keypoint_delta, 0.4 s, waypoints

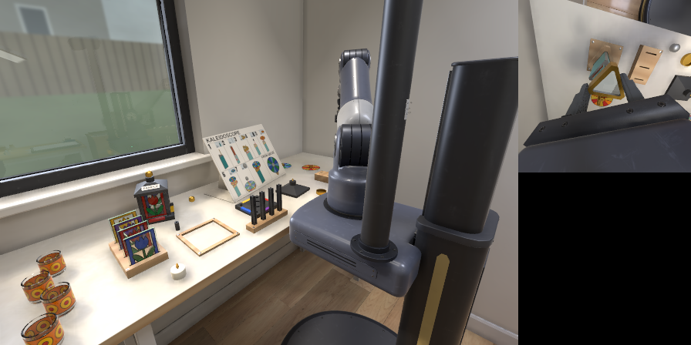R 413 258 1219, 0 100 0, -29 0 -96, 57. Base. Camera 451, -2 33 94, 100 5 0

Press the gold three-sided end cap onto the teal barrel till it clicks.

R499501500496500489502500508 B500500500
